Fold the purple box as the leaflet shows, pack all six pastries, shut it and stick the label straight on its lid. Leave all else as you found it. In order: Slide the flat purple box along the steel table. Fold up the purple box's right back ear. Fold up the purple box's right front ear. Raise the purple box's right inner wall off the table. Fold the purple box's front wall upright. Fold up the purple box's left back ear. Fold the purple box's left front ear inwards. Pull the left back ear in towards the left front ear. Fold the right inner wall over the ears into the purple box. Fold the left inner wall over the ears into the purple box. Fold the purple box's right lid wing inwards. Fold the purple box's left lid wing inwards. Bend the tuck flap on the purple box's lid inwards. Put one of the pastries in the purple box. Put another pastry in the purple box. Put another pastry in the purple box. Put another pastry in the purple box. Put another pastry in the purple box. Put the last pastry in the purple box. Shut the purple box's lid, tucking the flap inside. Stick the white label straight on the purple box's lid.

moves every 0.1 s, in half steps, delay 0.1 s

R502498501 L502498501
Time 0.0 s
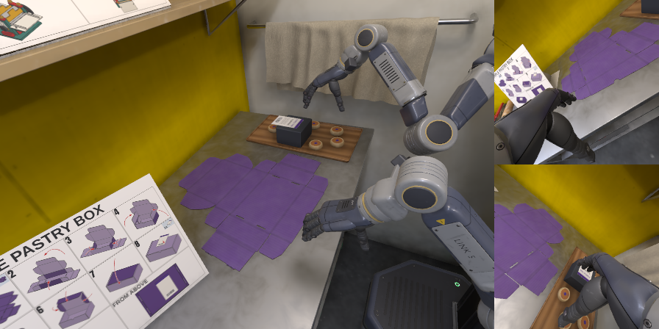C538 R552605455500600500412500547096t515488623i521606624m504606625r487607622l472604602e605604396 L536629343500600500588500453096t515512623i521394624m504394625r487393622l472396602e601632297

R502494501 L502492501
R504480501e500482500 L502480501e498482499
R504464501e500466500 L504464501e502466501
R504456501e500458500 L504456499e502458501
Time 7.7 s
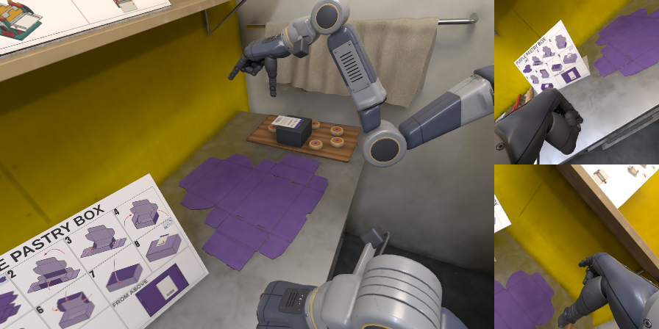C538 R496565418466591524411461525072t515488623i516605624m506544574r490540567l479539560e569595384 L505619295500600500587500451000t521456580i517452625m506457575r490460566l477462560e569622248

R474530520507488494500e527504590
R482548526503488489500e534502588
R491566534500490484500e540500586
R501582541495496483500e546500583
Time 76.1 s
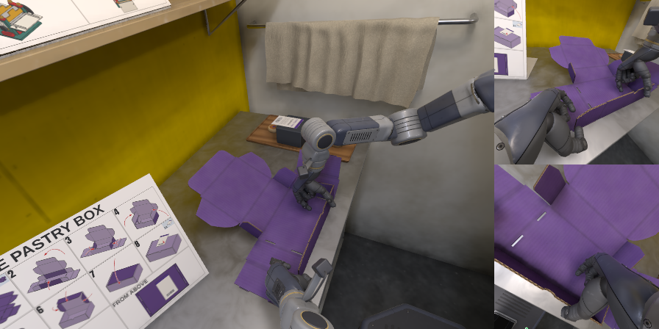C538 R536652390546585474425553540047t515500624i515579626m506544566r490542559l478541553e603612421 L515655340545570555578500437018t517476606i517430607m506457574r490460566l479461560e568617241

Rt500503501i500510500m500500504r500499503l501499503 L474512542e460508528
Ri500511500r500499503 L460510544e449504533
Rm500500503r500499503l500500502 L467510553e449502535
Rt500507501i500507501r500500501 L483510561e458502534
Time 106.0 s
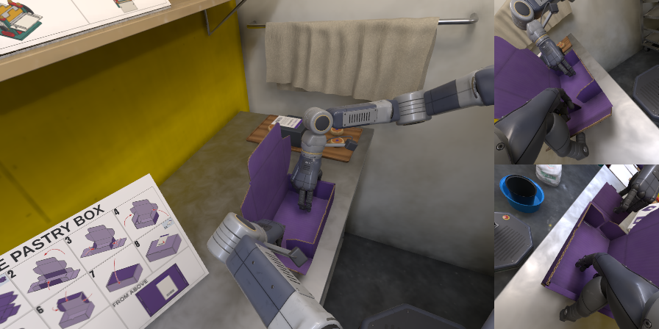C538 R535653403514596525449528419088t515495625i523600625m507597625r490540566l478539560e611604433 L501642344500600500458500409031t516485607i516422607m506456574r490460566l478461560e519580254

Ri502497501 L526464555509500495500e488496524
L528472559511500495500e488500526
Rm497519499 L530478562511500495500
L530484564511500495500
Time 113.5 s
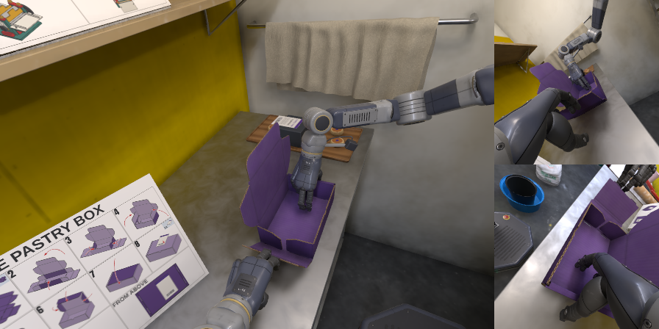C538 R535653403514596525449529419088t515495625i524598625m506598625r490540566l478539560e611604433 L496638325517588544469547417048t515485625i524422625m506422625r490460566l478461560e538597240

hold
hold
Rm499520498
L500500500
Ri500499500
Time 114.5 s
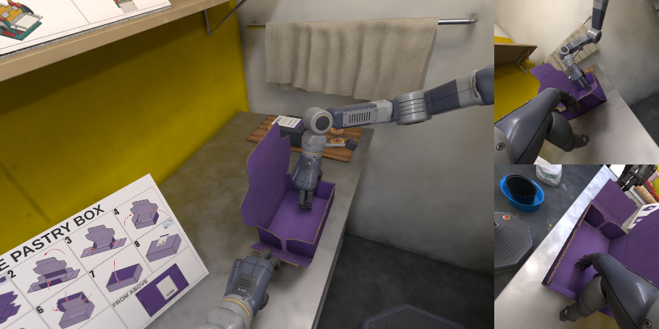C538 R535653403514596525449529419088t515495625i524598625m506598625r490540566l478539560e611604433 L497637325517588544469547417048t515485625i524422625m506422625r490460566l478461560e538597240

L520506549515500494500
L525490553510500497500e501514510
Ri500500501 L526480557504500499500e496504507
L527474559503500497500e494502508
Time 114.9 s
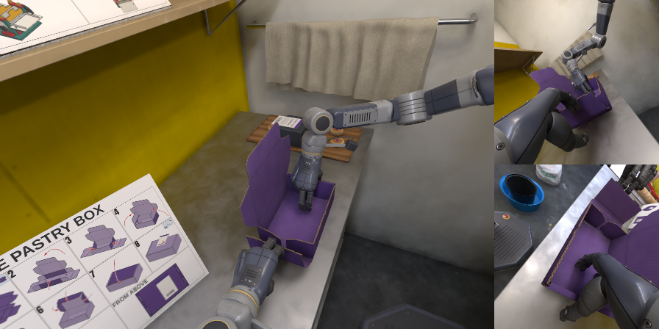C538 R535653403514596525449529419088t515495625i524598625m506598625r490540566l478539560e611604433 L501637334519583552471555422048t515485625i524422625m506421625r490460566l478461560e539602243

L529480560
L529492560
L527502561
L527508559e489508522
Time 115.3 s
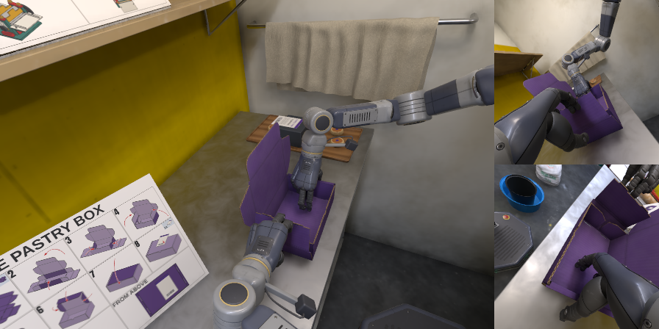C538 R535653403514596525449529419088t515495625i524598626m506599625r490540566l478539560e611604433 L507632346521582553471557423048t515485625i524422625m506422625r490460566l478461560e538603246

L524518551e493508521
L516532537e499514519
L511538524497500503500t500496499i500500501m500501500l501500499
L508536514487500506500t500492499i500503500m500503499r500500498l501500498
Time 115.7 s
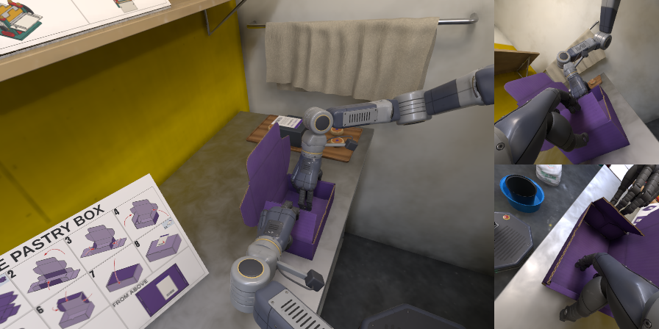C538 R535653403514596525449529419088t515495625i524598626m506599625r490540566l478539560e611604433 L513636357521582553471557423047t515485625i523423625m506422625r490460566l478461560e536605250

Ri500500499m499519498 L505528509475500509500t501485498i500507500m500507499r500500497l501500497
L502518508468500513500t502477495i499513498m500512497r500500497
L502512508464500514500t502483496i499510498m500509498r500500497l500500497e448438508
L503512512464500512500t501489498m500506499r500500497e443430518
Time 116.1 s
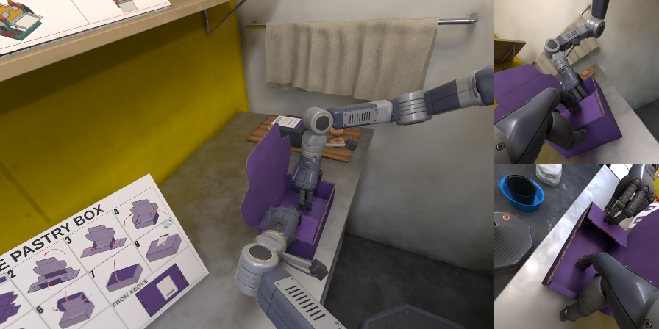C538 R535653403514596525449529419088t515495625i524598625m506598625r490540566l478539560e611604433 L514642359515591539468542415034t515475623i523427625m506426624r490460564l479461557e531601251

L506510515464500512500t501495500i500501500m500501501l500500498
L506512513464500514500t500500501i501497501m500499501r500499498l500499499
Ri500501501 L505518511466500513500i501497501r500499500
Rm499519499 L502522508468500511500t501497499m500497501l500500501
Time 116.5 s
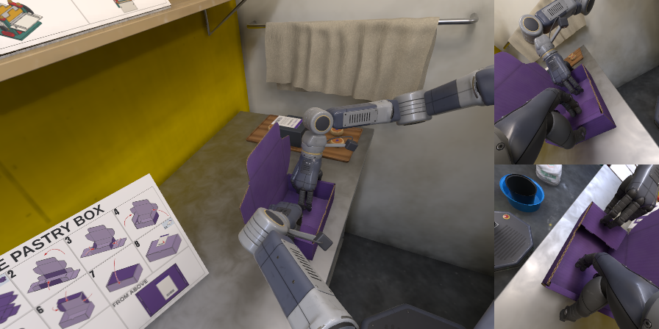C538 R535653403514596525449529419088t515495625i524598625m506598625r490540566l478539560e611604433 L514644359505599513465514407027t515474624i523432624m506431623r490460561l479460555e519585257

L501522502472500510500t501493499i500502500m500501501r500500501e471454545
L498520499479500508500e482468532
L497518497488500503500e491486519
L497514497494500500500i500502500m500503500
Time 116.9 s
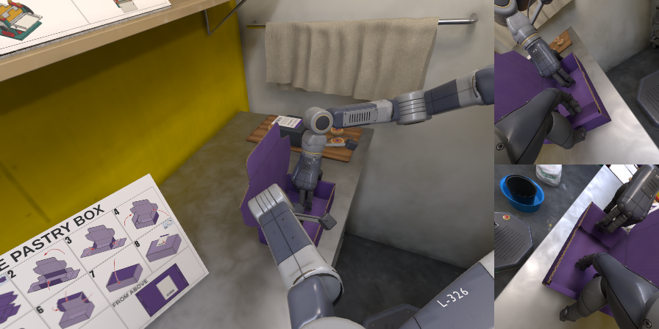C538 R535653404514596525449529419089t515495625i524599626m506599625r490540566l478539560e611604433 L514647359497600493465492407028t515474624i523431625m507429624r490459562l478460556e513576266

L499510496496500499500t501494499i500503500m500504500
Ri499500500 L499510496496500501500t500493498m500505499
Rm499517499 L499510496496500501500t500492498i500504499m500506499
L499508496496500501500t500491498i500504499r500500499l500499499
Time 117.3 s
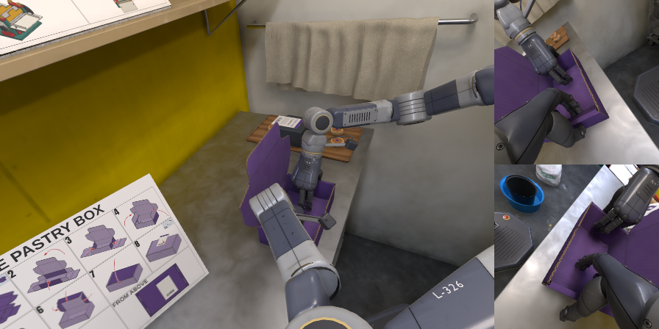C538 R535653404514596525449528419089t515495625i524599626m506599625r490540566l478539560e611604433 L514649358496599490465489407024t515471623i523433625m506431624r490459562l478460556e513575267

L499510496494500502500t501491498i499504499m499505499
L499510496492500502500t501490498i499504500m499505499
L499512496486500502500t501489497i499505499m499506498r499499499l501500499
L499516498482498503500t502488497m500507498
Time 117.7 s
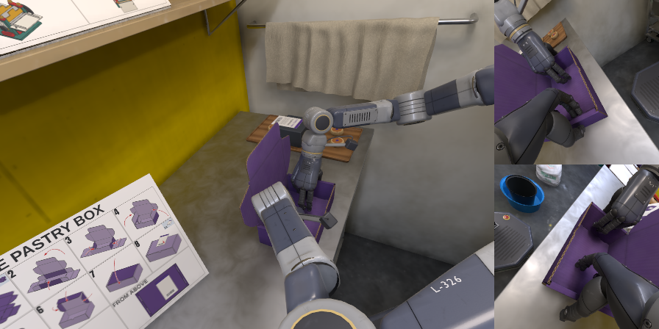C538 R535653403514596525449528419089t515495625i524599626m506599625r490540566l478539560e611604433 L514650358494599487465486407019t515469623i523436624m506433624r490459561l478460555e512574268

L499520498481498505500t502486496r500499499
L497522497481500505500t503484495m500507499r500500499l500500499
Ri500499500m500516500 L496524495479500506500t503481494r500500498
Ri500499499 L496526493479498506500i500504499m500507499
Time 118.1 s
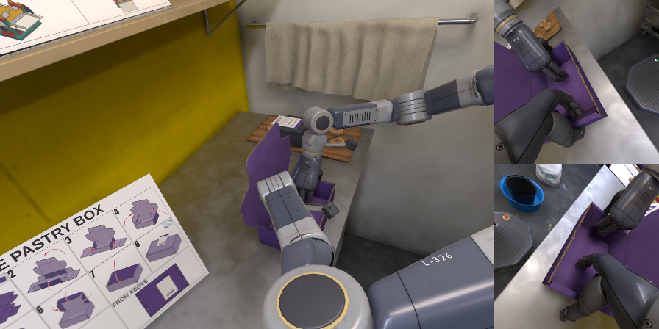C538 R535653403514596525449528419089t515495625i523599626m506599625r490540566l478539560e611604433 L514650359490597476466474410020t514471624i523438624m506434623r490458560l479460554e510570276

L495528491479498506500t503478493i500505499m500508499r500499499l500499499e495486543
L495528491477500506500
L495530489475500507500t503474492i499506499m499509499r500499499
Ri500501501 L495532489473498507500
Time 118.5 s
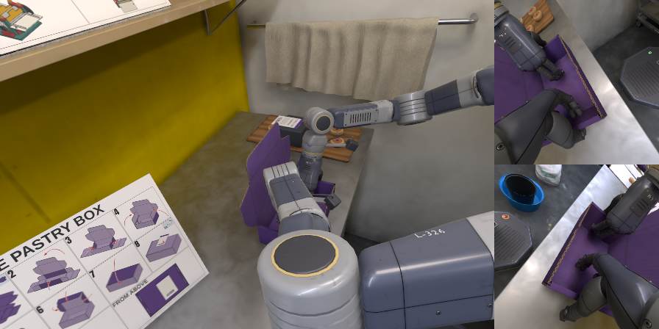C538 R535653403514596525448529419088t515495625i523598625m506599625r490540566l478539560e611604433 L514651359485593465467463413023t514475624i523438623m507435622r490458558l478459553e509566284

L494532487475498507500t503470490i499507498r500499499l500500499
Rm500516500 L492532486479498506500t504467490i499508498m500509500r500500499
L492530486482498503500t504465489
L492526488490498501500
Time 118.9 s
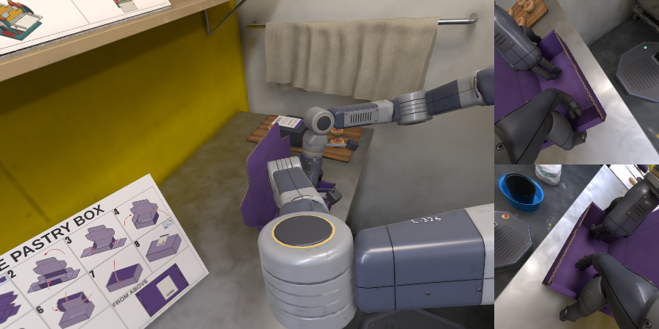C538 R535653403514596525448529419088t515495625i523598626m506599625r490540566l478539560e611604433 L514651359483590459468455416024t514477624i523439623m506437620r490457557l478459552e509565289

L495522491494498500500r500499499l501500499
hold
Ri501502499 Lt503477492
hold
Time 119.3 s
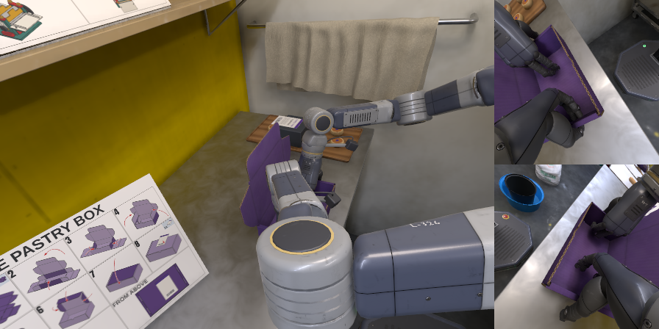C538 R535653403514596525448529419087t515495625i524597626m506598625r490540566l478539560e611604433 L513652357483589458469455416009t515466622i522444622m507440621r490457556l478459551e509566288

hold
Ri500503499m500517499 L502514501496500499500
hold
Rm500518499 L502514501505498495500
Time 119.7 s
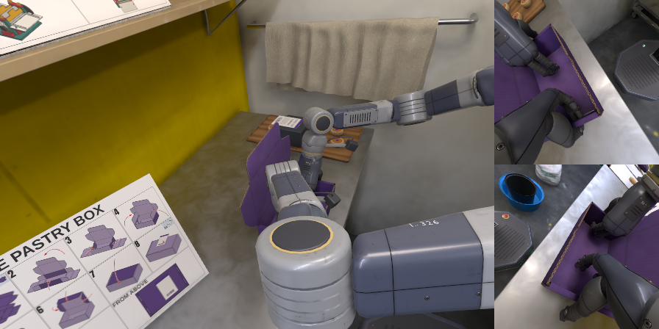C538 R535653403514596526448529419087t515495625i524598625m506598625r490540566l478539560e611604433 L513653357483589458469455417009t515465621i522443622m507440622r490457556l479459551e509566287

L502514499516498491500
Ri500503500 L501512498524500489500e506528446
L501510498528500488500t504477492i499505499m499506499e511534441
L499510496528500488500t504478492i500503499m499504499e515538440
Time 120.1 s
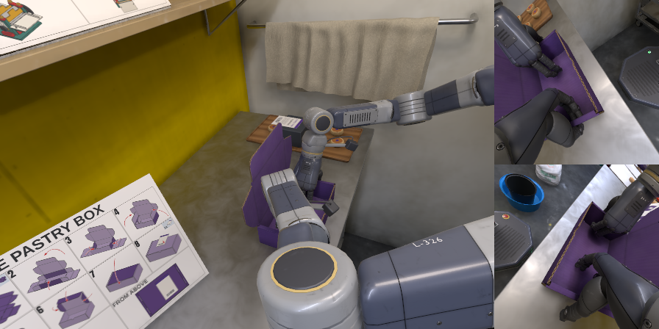C538 R535653403514596525449529419088t515495625i524598625m507598625r490540566l478539560e611604433 L513653357488594469467467412007t514465622i522445622m506443621r490456556l479459551e509569279

L498512494525498487500t503478492i500501500m500501500e518540443
Ri499501500 L498516494520498488500t503480493i501498501m500497501
Rm499515500 L496520493512496492500t503482494m500498501
L496522493t502483495i500497501m500497501
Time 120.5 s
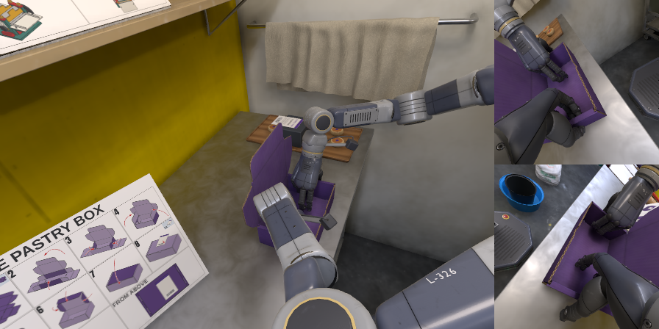C538 R535653404514596525448528419090t515495625i524600625m507600625r490540566l478539560e612604433 L514653358493599485463484408009t514470624i522447622m506445621r490455557l479459551e512575270

L495524491507496494500t502484496i500497501m500498501
Rm500514500 Lt502484496
hold
R496502499500500500500i500500499 L496502499500500500500
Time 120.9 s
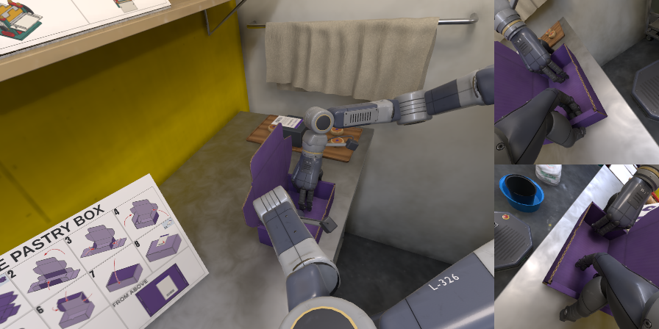C538 R535653404514596525448528419090t515495625i524599626m506600625r490540566l478539560e611604433 L514653359493599488464486408014t514472624i522443623m506442622r490456556l479459551e512576269

hold
Ri500499500m500508500
Rm500501500 Lt501485496i500501500m500502500
Rm499499501
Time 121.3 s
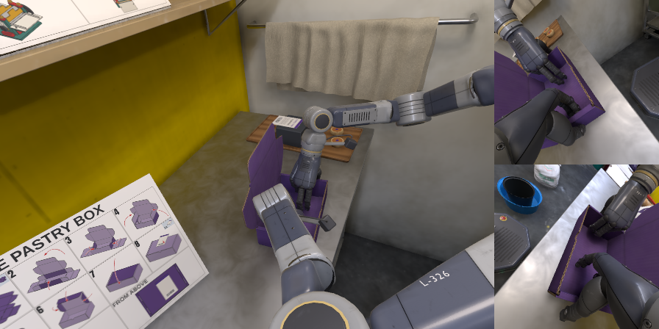C538 R534652404512597522448525418094t515495625i524599625m507610625r490540566l478539560e612605433 L513653359492599486463484409011t516468624i523443623m506442623r490456556l479459551e512575270

Rm500498500 Lm500501500
Rm500495501 L498502494499492496500t500495499i501492502m500492502r500502501l500500501
Rm501494500 L498498494495486497500t499517502i502474504m501478504r500502502l500501503
Rm501492500 L498496492491484498500t499533501i501465503m501466504r500503506l501502507
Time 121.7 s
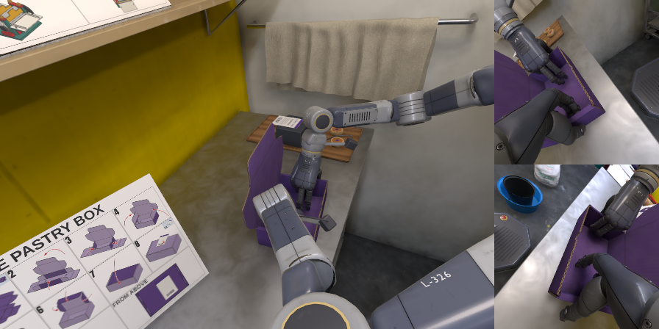C538 R534652403513596523448527419094t515495625i523599625m506609625r490540566l478539560e612604433 L513653359492599485464484408011t516468624i523442624m506442623r490456557l478459551e512574270

L500496494491484498500t500535500i500471501m500466501r500503509l500502505
Rm500494500 L499498496493490498500t500524498i499481498r500503509
Rt500501500i500499500m500498501 L499502498496494499500i500491498r499502508l500500502
Rt500506501i500497501m500496501r500500499l501500499 L500504500496496499500r499501507
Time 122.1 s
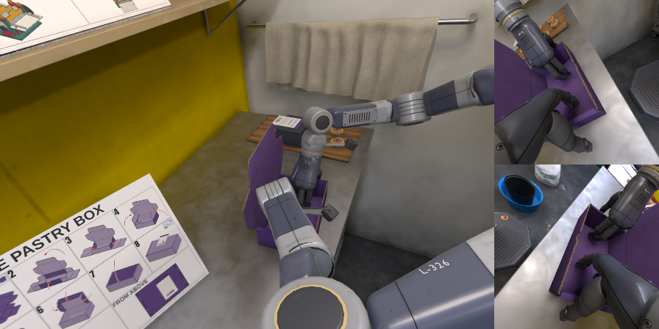C538 R534653403513596524448527419091t515495625i523599625m506603625r490540566l478539560e612604433 L513651358494598479473478406081t515501625i524406627m506404626r490459562l478461557e511571272

Rt500499500i501500500m500495501r500500501l501500500 L500504500496500499500r500500506
Rt500498500i500501500r500500501 L500504500r500500505l501500502
Rt500497499m500495500r500500501 L500502500498498499500
L502500501498498499500
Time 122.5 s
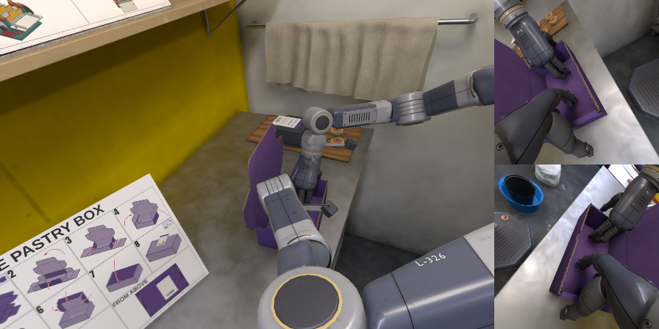C538 R534653404513596524448527419088t515496625i524598626m506600625r490540566l479539559e612604433 L513652359494597476474475407088t515505624i524402625m506401626r490460569l479461559e510570274

R504500499501500498500t500496500i500504500m500500501 L504498505498500501500
R508482498508500492500t500496500m500503501 L504498505498500501500r500499498e497490518
R512460499513502488500t500497500i500504499m500504500 L501498504498500501500r500499497e497490518
R509432504510502491500i500501500m500503499 L503498503498500501500e499500511
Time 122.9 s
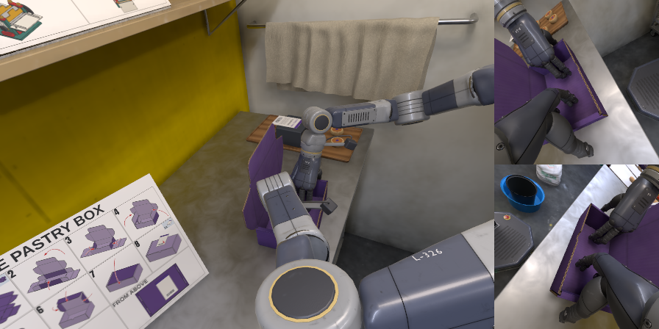C538 R535651404516595526449531420094t515492624i524602625m506599626r490540566l479539560e610603433 L513651360494596474474474407088t515505624i524402625m506401626r490460570l479461560e510569276

R509414510t500505500i500498500m500498499 L503498503498500501500r500500498
R516420527498510501500t500513501i500492500m500489500 L504498505498500501500
R521438546497524503500t500512500i500492499m500487500 L504498505496500501500
R524458556495532505500t500511500m500488500e539490520 L504498505r500500499
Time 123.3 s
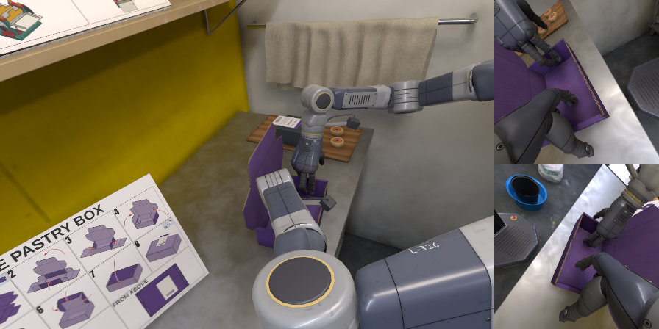C538 R537635407521593529447536423087t515496625i523598627m506598625r490540566l479539560e609596437 L513651361494596473474472408088t515505624i524402625m506401626r490459567l479461560e510569278

R524474558495534505500t500510500i500493499m500488500 L504498505499500502500
R524482558495536505500t500505500i500489500m500495500 L503498503499500502500
R522482558495536504500t500505500i500489500m500495500 L502498501498500501500
R514480560496536501500i500495500 L501500504498500501500
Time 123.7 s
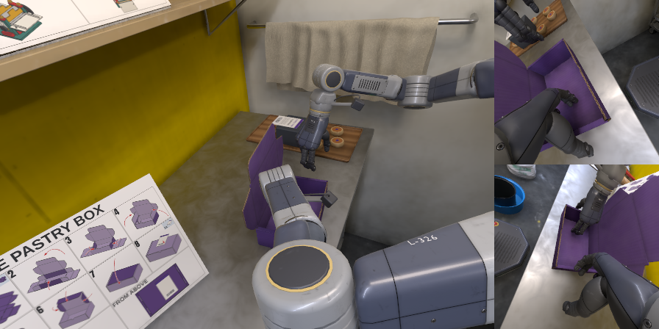C538 R543628419523595520428530438061t515509625i523587625m506583625r490540566l479539560e619596441 L514651362493595471475470408088t515505624i524402625m506401626r490459567l479461560e509568281

R502480562500536500500t500503500i500497500 L501500504498500501500
R484482556503530495500t500501500m500499500r500500499 L502506501498500501500
R467484553505526488500t500506500i500495500m500496500r500500498l500500499e460458513 L501514498498500501500
R457484549506524486500t500501500i500499500m500499500r500500499l500499500e444452509 L499520496
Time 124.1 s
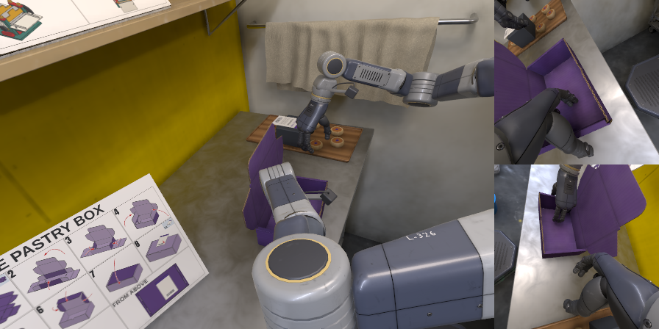C538 R543624433528595512414530458054t515512625i523580625m506581625r490540566l479539560e622594443 L514651363492595469475468409088t515505624i524402625m506401626r490460567l479461560e509568282

R454486546506522486500i500501500e438452502 L498520494
R455488541506520486500r500500501l500500501 L499526488
R458490536505516488500m500501500 L496534486
R473494522504510493500 L496534486i500498500m500496500
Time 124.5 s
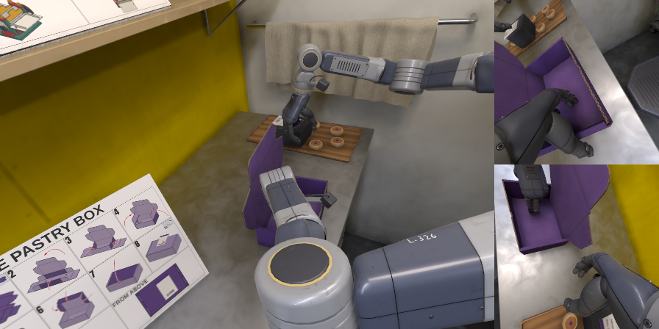C538 R534620443541591510413542475051t515513625i523580625m506580625r490540566l479539560e609583444 L514653363493596472475471408086t515505624i524403625m506404625r490460567l479461560e509570282

Lm500495500
Li499497500m500494500
L499532488i499497500
Lm499493501
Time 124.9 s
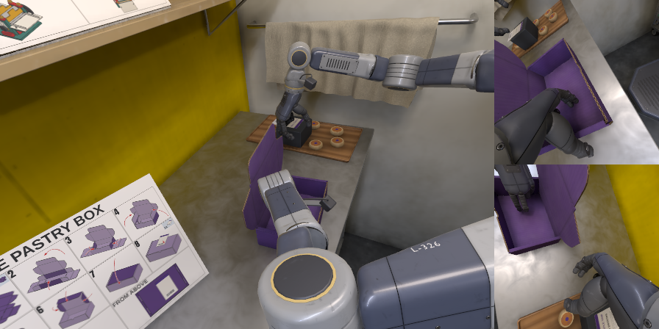C538 R531619446544589509413545480052t515513625i523580625m506580625r490540566l479539560e604580443 L514653363494596474474474407086t515505624i524403625m507404625r490460567l479461560e510571280

Li499496500
R499500502 Lm499492501
R499500504
Li499495498m499491500
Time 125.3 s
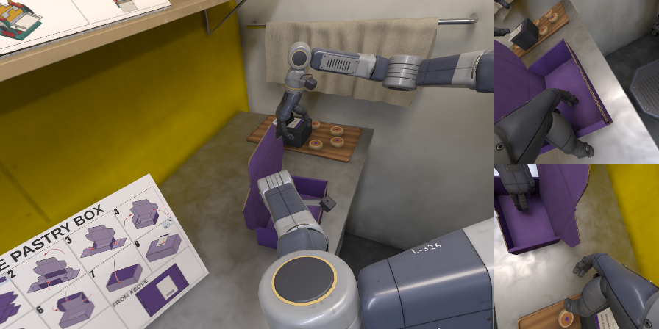C538 R531619446544589510413545480052t515513625i523580625m506580625r490540566l479539560e604580443 L514653363494597475474474407086t515505624i524403626m507404625r490460567l479461560e510571280

hold
Li498495498m499491500
Li498495499m499490501
R493500491499500502500
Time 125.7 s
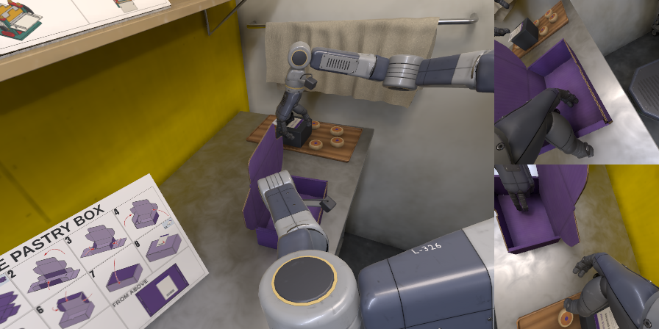C538 R531619446544589510413545480052t515513625i523580625m506580625r490540566l479539560e604580443 L514653363494597475474474407087t515505624i524403625m506404625r490460567l479461560e510571280

R484498473499500504500 Li498494499m499489501
R483496459499498504500 Lm499488501
R488496458
R498498463
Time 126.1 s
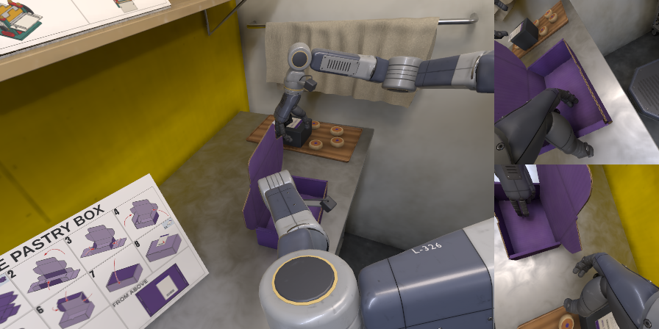C538 R529619442542590509412543479052t515513625i523580625m506580625r490540566l479539560e603581442 L514653363494597475474474407087t515505624i524403626m506404625r490460567l479461560e510571280

R515502471500500500500 Lm499487500
R523504469i502502500e522512506 Li499493498
R521504463e520510505 Lm500485500
R515504456i503504500e511510501 Li499492498
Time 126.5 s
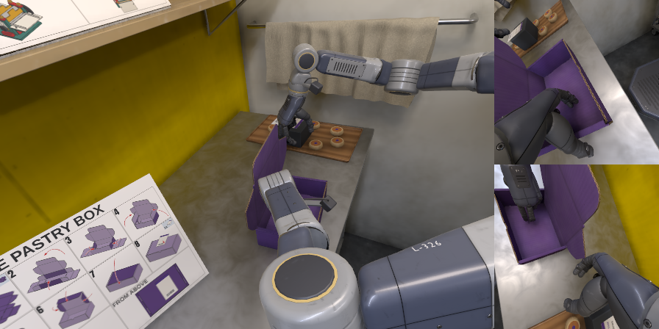C538 R531619436541591509411542480051t515513625i522578625m506580625r490540566l479539560e606583442 L514653363493596474474473407086t515505624i523403626m506405625r490460567l479461560e510571280

R510502454 Lm500484499
R507500457i502504500 Li499493499m500485500
R502498460 Lm500485500
R499500467500498500500
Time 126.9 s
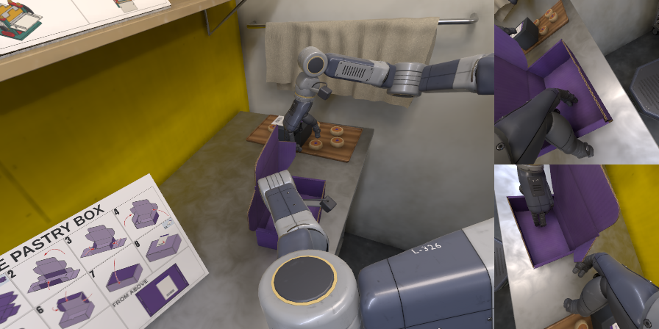C538 R534619427541591509412542479052t515513625i524581626m506580625r490540566l479539560e608586442 L513653363493597475474474407090t515505624i523401625m506400624r490460567l479461560e510571280

Lm501489501
R499500496
Lm501491501
Ri500500499 Li500496498m501491502
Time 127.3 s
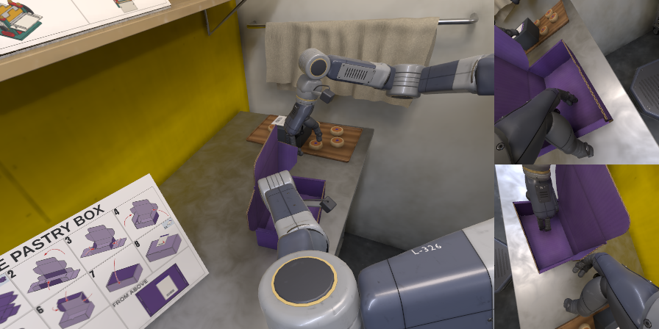C538 R535619422541591510412542479053t515513625i524582626m506580625r490540566l479539560e607586441 L513653363493597475474474407091t515505624i523400626m506399624r490460567l479461560e510571280

hold
R498506501497494505500 Li500497498m500492502
R496522499494484514500 Li500500499
R493534498493478521500 Li500504501m500491502
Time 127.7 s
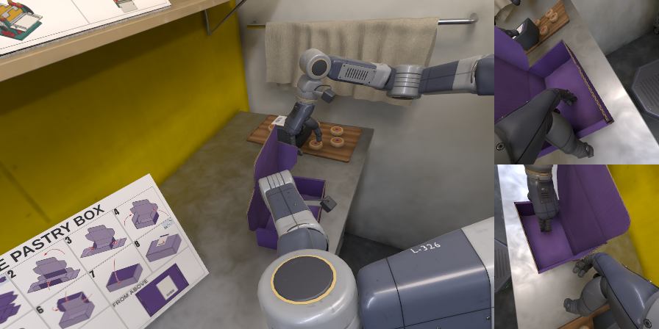C538 R534620423538592509411539475052t515513625i524581625m506580625r490540566l479539560e607587442 L513653364492597476475474407092t515505624i523397624m507400624r490460567l479461560e510571280

R493536498492476523500i500500501 Li501504502
R493536496492478523500
R490534492490484525500 Lt500499501i500502501m500491503
R485530483490496525500
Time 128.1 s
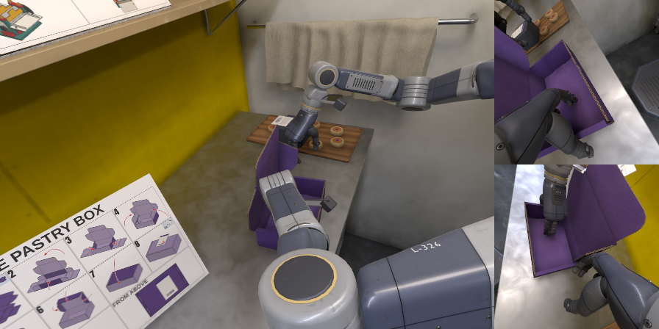C538 R532628422519598508411521459052t515513625i524580626m506580625r490540566l479539560e615596440 L513653364492597476475474407090t515506624i524400625m507401625r490460567l479461560e510571280

R480520474492512523500e530538479 Lt501498501i500502500
R477514469493524521500e523536479 Lt501498501m499494502
R475512468495528518500 Lt501493501i500502500m500501500r500500499l500500499
R475512468495530514500 Lt501489502i500503501m500505500r500500497l500500497
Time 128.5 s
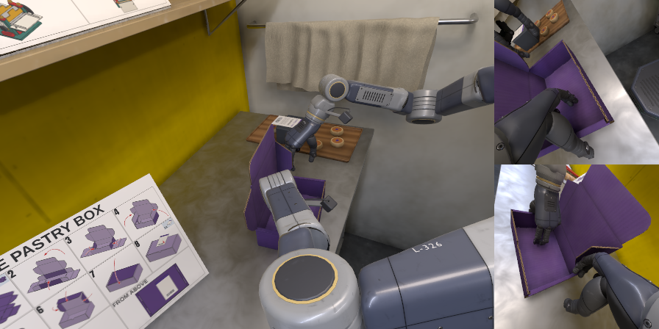C538 R528632417501600501405502469052t515513625i524580626m506579625r490540566l479539560e622605435 L513653364492597476475474407092t514508624i523402625m507401626r490460567l479461560e510571280

R475512468498532509500 Lt501487502i500504501m500506500
R473512468500532508500m501502500 Lt500491502i500502501m500505501r500500497l501500497
R473510468500532508500 Lt500495501i500501500m500503501r500500497l501499498
R472508474500530506500m501503500 Lt500498500i500501500r500500497l501499498
